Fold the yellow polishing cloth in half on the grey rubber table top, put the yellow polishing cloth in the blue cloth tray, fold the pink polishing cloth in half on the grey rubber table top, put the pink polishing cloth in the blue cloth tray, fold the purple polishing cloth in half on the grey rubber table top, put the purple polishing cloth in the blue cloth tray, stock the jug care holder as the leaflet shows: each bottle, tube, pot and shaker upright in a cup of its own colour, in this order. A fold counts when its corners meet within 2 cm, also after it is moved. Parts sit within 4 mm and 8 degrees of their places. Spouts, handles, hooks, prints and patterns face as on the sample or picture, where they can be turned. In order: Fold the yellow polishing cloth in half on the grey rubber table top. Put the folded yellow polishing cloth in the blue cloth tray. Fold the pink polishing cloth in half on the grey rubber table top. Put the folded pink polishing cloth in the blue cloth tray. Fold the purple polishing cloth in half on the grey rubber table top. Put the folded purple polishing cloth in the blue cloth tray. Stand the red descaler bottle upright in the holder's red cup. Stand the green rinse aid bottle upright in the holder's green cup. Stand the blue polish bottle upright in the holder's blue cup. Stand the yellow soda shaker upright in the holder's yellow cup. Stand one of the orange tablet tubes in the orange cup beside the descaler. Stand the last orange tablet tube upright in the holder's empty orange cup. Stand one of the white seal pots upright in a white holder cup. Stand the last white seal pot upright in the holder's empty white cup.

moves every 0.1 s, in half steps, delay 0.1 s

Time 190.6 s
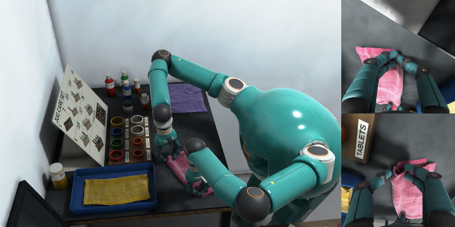C538 R496769527507600505585492552027t500477646i512521647m488522647e491697598 L523770480507600505415509449000t500505646i512492647m488491646e555703412

R501484501
R503480500
R503478500
R500478500499500499500
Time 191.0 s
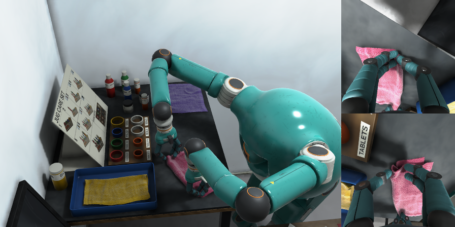C538 R496766527507600505585492552027t500477646i512521647m488522647e492696598 L523770480507600505415509449000t500505646i512492647m488491646e555703412

R500482500
hold
R500498500
hold
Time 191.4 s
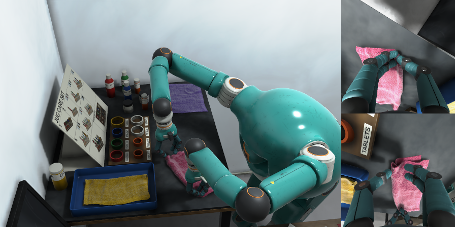C538 R496762527507600504585491552027t500477646i512521647m488522647e492695599 L523770480507600505415509449000t500505646i512492647m488491646e555703412

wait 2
R501500507500500503500
R503500514499500504500
R502500520496500507500 L500500500
R504502524494500511500
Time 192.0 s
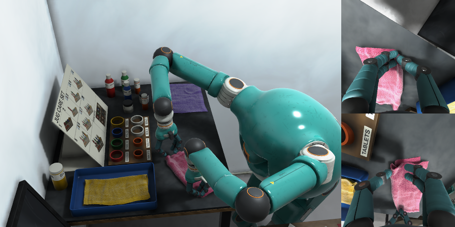C538 R496762529506600504585493552027t500477646i512521647m488522647e493695601 L523770480507600505415509449000t500505646i512492647m488491646e555703412

R505504526494500511500
R505506523493500510500
R505508520494500511500
R505510517496500510500
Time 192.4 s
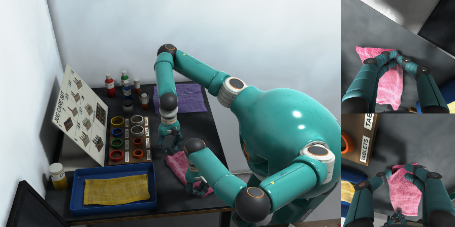C538 R497763534498600499585503552027t500477646i512521647m488522647e498696609 L523770480507600505415509449000t500505646i512492647m488491646e555703412

R507516513496500507500
R505522511
R504524507
R503522503
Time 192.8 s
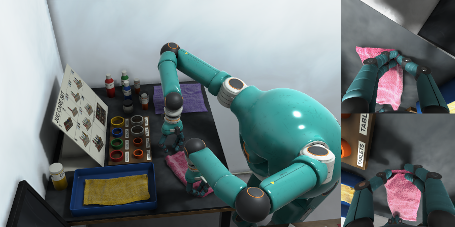C538 R498767537492600496585509552027t500477646i512521647m488522647e500697613 L523770480507600505415509449000t500505646i512492647m488491646e555703412

R501512501
hold
hold
hold
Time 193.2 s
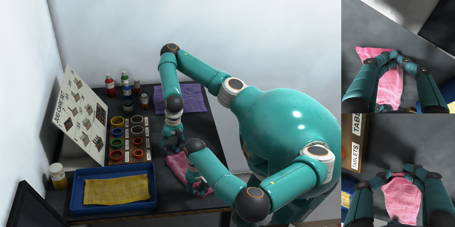C538 R499769537492600496585509552027t500477646i512521647m488522647e500698613 L523770480507600505415509449000t500505646i512492647m488491646e555703412

hold
R500502500
hold
R500502500
hold
R499502499
hold
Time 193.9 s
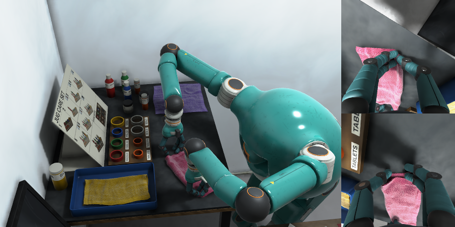C538 R498770537492600496585509552027t500477646i512521647m488522647e500698613 L523770480507600505415509449000t500505646i512492647m488491646e555703412

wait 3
R500502500
hold
hold
R500502500
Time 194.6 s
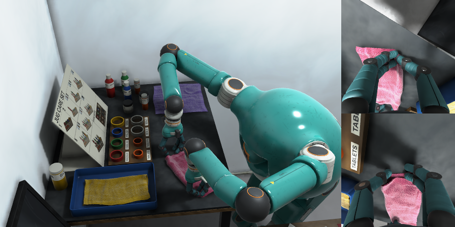C538 R498770537493600496585509552027t500477646i512521647m488522647e500698613 L523770480507600505415509449000t500505646i512492647m488491646e555703412

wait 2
Rm500500499
R501500501
R503500503
R506502503
R508502503m500500501
R508502503
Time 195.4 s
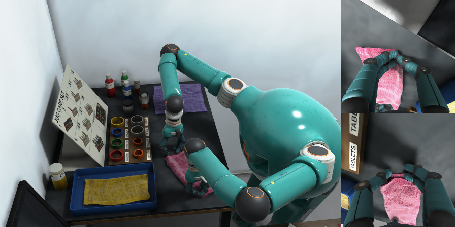C538 R499770538492600496585509552027t500477646i512521647m488521646e500698614 L523770480507600505415509449000t500505646i512492647m488491646e555703412

R510500504m500501501
Rm500503501
hold
R500502500m500504501
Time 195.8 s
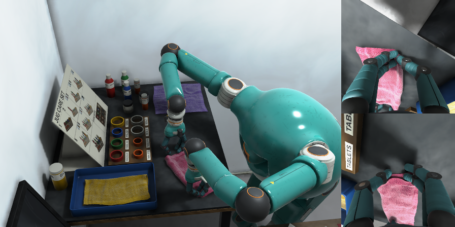C538 R501771538492600496585509552026t500477646i512521647m488519646e501698614 L523770480507600505415509449000t500505646i512492647m488491646e555703412

hold
Rm500505502
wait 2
R504502501501500499500m500506502
R506502503503500497500
R507502504501500496500m500507502
R507502504503500494500
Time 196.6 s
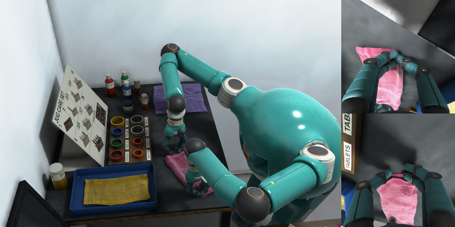C538 R501771539493600497585507552026t500477646i512521647m488519646e500698614 L523770480507600505415509449000t500505646i512492647m488491646e555703412

R510502504503500494500m500508502
R508502503504500496500
R508502503504498496500
R507502504503498494500m500508501
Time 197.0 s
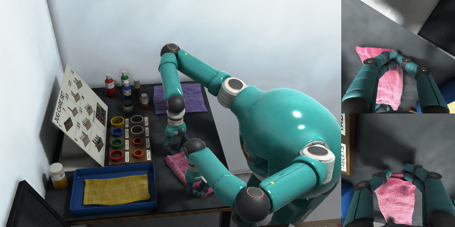C538 R503771539497600499586503552027t500477646i512521647m488520647e500698614 L523770480507600505415509449000t500505646i512492647m488491646e555703412

hold
R501502501
hold
hold
R500494500m500504501
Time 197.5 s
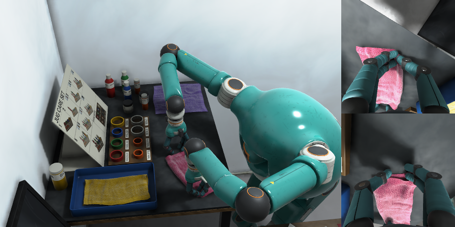C538 R504771540500600500585500552028t500477646i512521647m488523647e500698613 L523770480507600505415509449000t500505646i512492647m488491646e555703412

R500484500
R497476500500502500500m500500501
R494474497501502499500m500496500
R490474487503500497500m500495499
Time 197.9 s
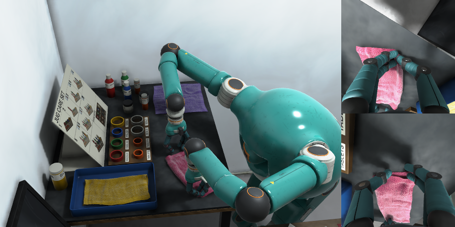C538 R504768540500600500586500552030t500477646i512521647m488527648e501697614 L523770480507600505415509449000t500505646i512492647m488491646e555703412

R489476477503500497500
R488482473501500496500
R486488469501500496500
R485494467
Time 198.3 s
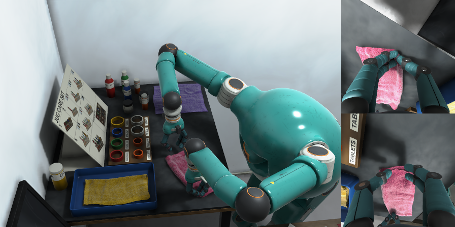C538 R502763536502600502586497552028t500477646i512521647m488522647e498696609 L523770480507600505415509449000t500505646i512492647m488491646e555703412

R485498470
R486500477
R490502484
R497502491
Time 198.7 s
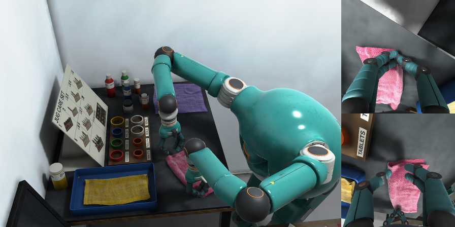C538 R498762529503600502586496552028t500477646i512521647m488522647e493696602 L523770480507600505415509449000t500505646i512492647m488491646e555703412

R500500497
hold
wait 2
L500498500t500489494i500509496m500507497
Lt500500498i500500498m500500499
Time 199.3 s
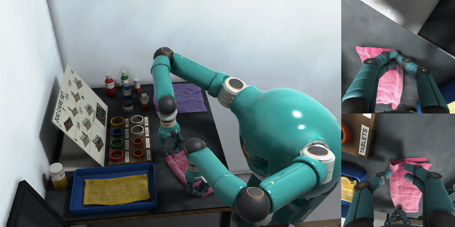C538 R498762528503600502586496552028t500477646i512521647m488522647e493696602 L523770480507600505415509449000t500505646i512492647m488491646e555703412

L500496500t500513499i500490499m500491500
Lt500517500i500486500m500488500
L500498500t500518500i500486500m500488500
Lt500509500i500492500m500493500
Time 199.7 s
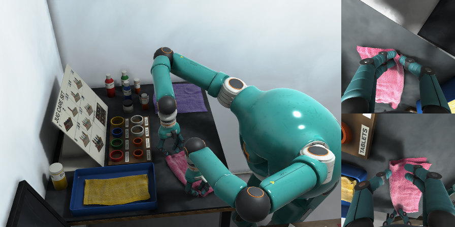C538 R498762528503600502586496552028t500477646i512521647m488522647e493696602 L523770480507600505415509449017t500517645i512483646m488483646e555702412

Lt500503500i500497500
hold
hold
L500492500499500501500
L500482500497500503500
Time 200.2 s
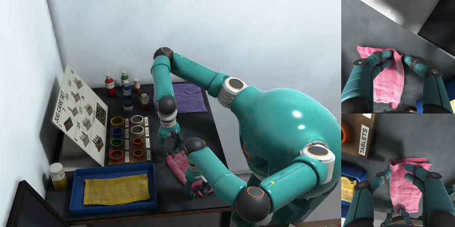C538 R498762528503600502586496552028t500477646i512521647m488522647e493696602 L523769480507600505415508449028t500523645i512478646m488478646e555702412

L500476500497500503500
L500476500497500503500
L500476500497500503500
L501480501497500503500
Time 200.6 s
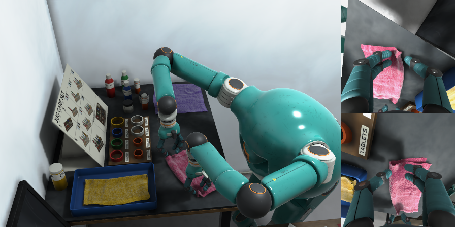C538 R498762528503600502586496552028t500477646i512521647m488522647e493696602 L523764480505600503415505448028t500523645i512478646m488478646e555699412

L501490501
hold
hold
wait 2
R499504499t500498500i500502500m500501500 L500504500
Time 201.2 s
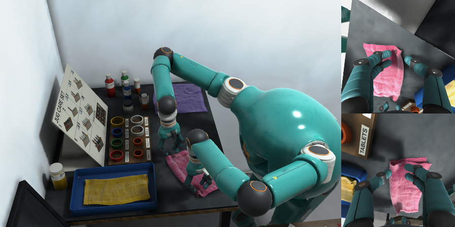C538 R498762528503600502586496552028t500477646i512521647m488522647e493696602 L523762480504600502414504448028t500523645i512478646m488478646e555698413

R497510497501500499500 L500508500
R499514496 L500514500501498499500
R499516496501500499500e496498490 L500518500
R497516494500500497500 L503518500503500497500
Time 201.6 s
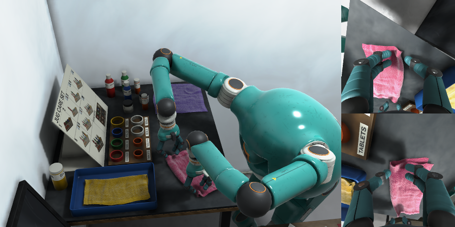C538 R498764528504600503586495551031t500476646i512523647m488523647e492697601 L523764480505600502415505448028t500523645i512478646m488478646e555699412

R497516494500500497500 L503518500
R499518496503500497500 L501518499501500499500
R497518497 L503518500501500499500
R496514496501500499500 L503516500501500499500
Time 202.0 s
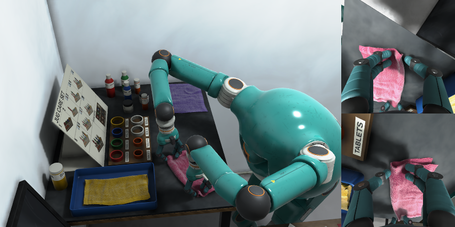C538 R497769527506600504585493551031t500476646i512523647m488523647e491698598 L524769480506600504415507448028t500523645i512478646m488478646e555702412

R499510496 L500512500501500499500
R501506499
L500502500
R500500500
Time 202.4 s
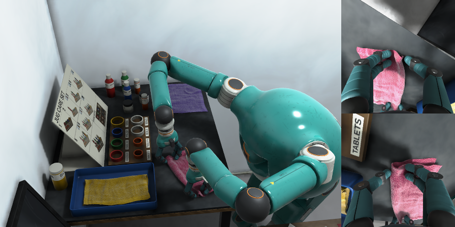C538 R497770526507600505585492551031t500476646i512523647m488523647e490698597 L524771480507600504415508448028t500523645i512478646m488478646e555703411

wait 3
R500502500
L500502500
R500502500 L500504500
R500502500 L500504500
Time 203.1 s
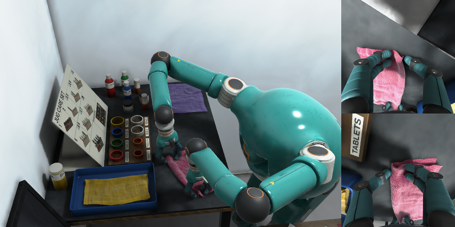C538 R497770526507600505585492551031t500476646i512523647m488523647e490698597 L524771480507600504415508448028t500523645i512478646m488478646e555703411

R500504500 L500504500
L500504500
R500504500 L500504500m500501500
Lm500501501
Li500501500
hold
Rt500501500
hold
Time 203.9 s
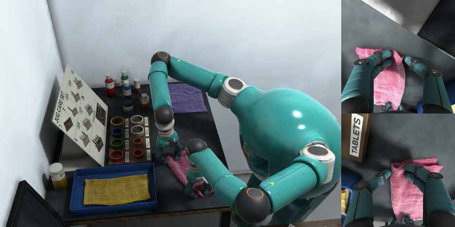C538 R497771526506600504585492551031t500476646i512523647m488523647e490699597 L524771480507600504415508448027t500523645i512478646m488478647e554704411

Ri500499500
R499502501 L499504501t500500501
R497502503 L499504504i500500501
R493502504 L496504507
R491502506 L494504508
R491504506t500499500m500499500 L496502510
R491502506 L496502510t500501500i500500499
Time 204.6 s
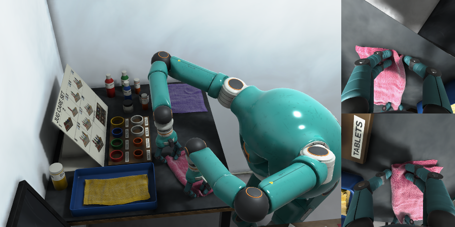C538 R496771527507600504585492551029t500477645i512523647m488523647e491699598 L523771481507600504415508448026t500522646i512478647m488479647e554703413

R491502506 L496502507t500501500
L496504507
R497504503
L497502503
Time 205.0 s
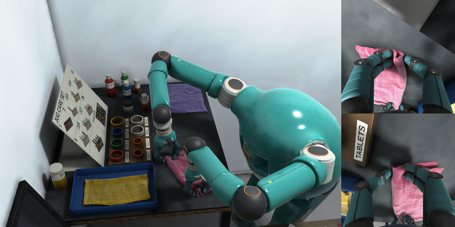C538 R495771528507600504585492551030t500476645i512523647m488523647e491699599 L523771482507600504415508448026t500522646i512479646m488479647e553704414

Lm500499500
L499502501
Lt500502500
hold
Li500500501m500499500
hold
L499504501t500501500
hold
Lm500498500
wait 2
R499502501t500504500i500495500m500495500 L501504501t500496501i500506500m500503501
R501502504t500505500 L503504503
R504502504i500495500m500495500 L506502506t500495500m500504501
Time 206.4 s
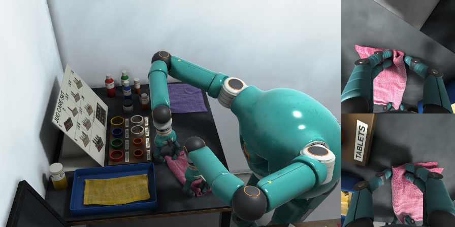C538 R495771528507600504585492551029t500476645i512523647m488523647e491699599 L523771482507600504415508448027t500523645i512479647m488479646e553704414

R504502504t500505500i500495500m500495500 L508504506t500493499i500507499m500505500
R504502504t500505500i500495500m500495500 L507502504t500493500i500506500m500505500
R504502504t500505500i500495500m500495500 L507502504t500494500i500505500m500505500
R504502504t500505500i500495500m500495500 L507502504t500495500i500505500m500505500
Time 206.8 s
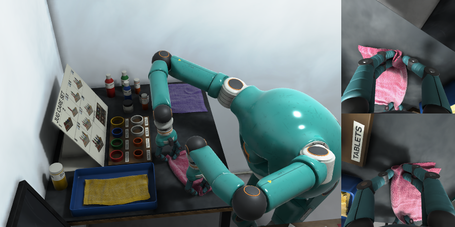C538 R496771528507600505585492551017t500483645i512517647m488517647e491699599 L524771483507600504415508448014t500517646i512486647m488485646e553703414

R504502504t500505500i500495500m500495500 L506502506t500494499i500505500m500504500
R504502504t500505500i500495500m500495500 Lt500494499i500505500m500504500
Rt500505500i500495500m500495500 L501502501t500494499i500505500m500504500
R500504503t500505500i500495500m500495500 L501504501t500499499i500505500m500504500
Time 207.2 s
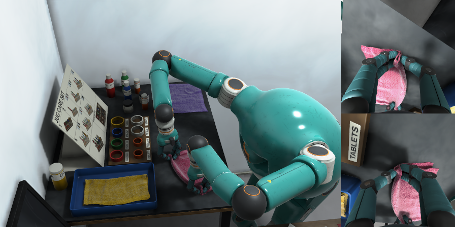C538 R497770529507600504585492551007t500488646i512512647m488512647e492699600 L525771484507600504415508448005t500512646i512491647m488490646e553703414

Rt500506500i500494500m500494500 L501504501t500499499i500506499m500505500
R500504503t500501499i500493499m500493499 Li500501499m500505500
R499504501t500501499i500498499m500495499 Lm500506500
R499504501t500510496i500493497m500493497 L499502499m500506499
